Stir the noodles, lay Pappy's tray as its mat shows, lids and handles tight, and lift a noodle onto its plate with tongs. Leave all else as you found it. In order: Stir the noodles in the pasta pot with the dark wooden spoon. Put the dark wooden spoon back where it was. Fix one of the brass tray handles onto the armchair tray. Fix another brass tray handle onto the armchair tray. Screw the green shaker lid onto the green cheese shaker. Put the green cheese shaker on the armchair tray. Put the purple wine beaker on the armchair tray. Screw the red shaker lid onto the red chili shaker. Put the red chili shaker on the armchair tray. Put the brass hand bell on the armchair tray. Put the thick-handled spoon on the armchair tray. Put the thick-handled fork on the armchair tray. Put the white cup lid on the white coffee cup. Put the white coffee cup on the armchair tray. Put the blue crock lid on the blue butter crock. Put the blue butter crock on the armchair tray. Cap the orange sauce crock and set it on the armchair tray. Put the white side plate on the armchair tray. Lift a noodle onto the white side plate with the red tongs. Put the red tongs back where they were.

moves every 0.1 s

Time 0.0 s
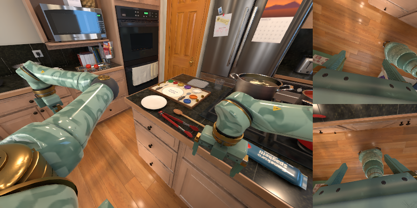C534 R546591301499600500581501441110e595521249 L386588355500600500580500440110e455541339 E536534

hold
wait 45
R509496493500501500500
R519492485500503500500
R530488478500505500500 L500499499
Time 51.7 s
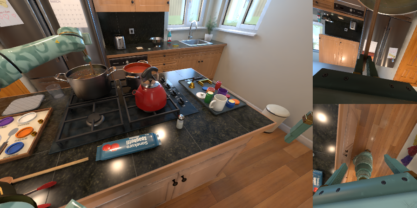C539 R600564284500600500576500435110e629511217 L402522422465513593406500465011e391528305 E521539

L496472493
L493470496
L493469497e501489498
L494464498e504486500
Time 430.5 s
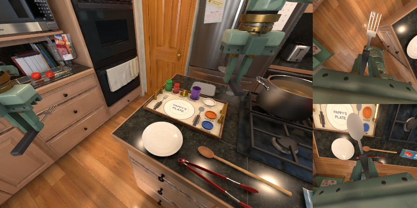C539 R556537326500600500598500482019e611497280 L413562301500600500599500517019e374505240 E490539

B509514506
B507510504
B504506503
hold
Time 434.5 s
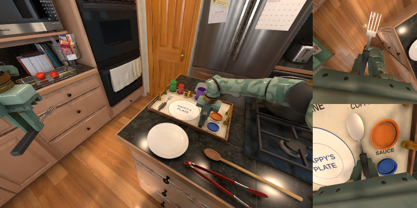C539 R567617366500600500585500447019e597537305 L413561301500600500599500517019e373505240 E490539

R500500500500500500509
hold
hold
R500499499
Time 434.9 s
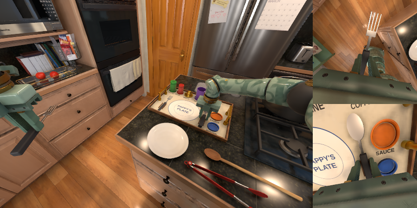C539 R567617366500600500585500447028e597537305 L413562301500600500599500517019e373505240 E490539

hold
hold
hold
R500487497
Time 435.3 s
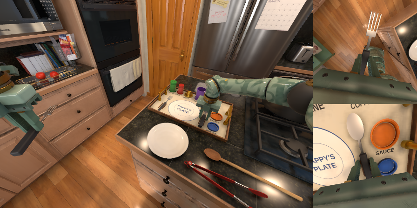C539 R567617366500600500585500447028e597537305 L413562301500600500599500517019e373505240 E490539

R498473493500498500500
R495462483500495500500
R491458471500492500500
R490456465500491500500e521471482
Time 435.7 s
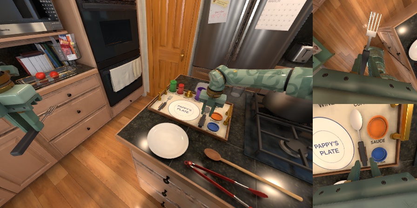C539 R565603359500600501588500453028e604529300 L413562301500600500599500517019e373505240 E490539

R489455464499490500500
R489455465499490500500
R489456465499490500500
R489456465499491500500
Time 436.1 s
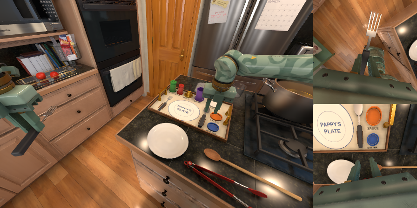C539 R560583343500600501595500467028e611519293 L413562301500600500599500517019e373506240 E490539

R489455464499491500500
R490457466499491500500
R491460469499491500500
R492469476499493500500
